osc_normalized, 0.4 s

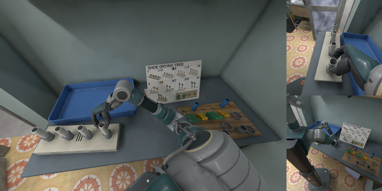R 420 -25 1001, -27 31 -91, 76 65 -1, 25, tips 15 25 124, 24 64 125, 7 66 125, -10 43 56, -22 42 51. Base. Head -37 48. Camera 116 -51 1476, 53 -40 -75, -60 -80 0

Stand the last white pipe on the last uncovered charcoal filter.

[0.001, 0.004, -0.044, 0.000, 0.000, 0.000, 0.78, 0.000, 0.000, 0.000, 0.000, 0.000, 0.000, 0.000, 0.000, 0.000, 0.000, 0.000, 0.000, 0.000, 0.000, 0.000, 0.000, 0.000, 0.000, 0.000, 0.000]
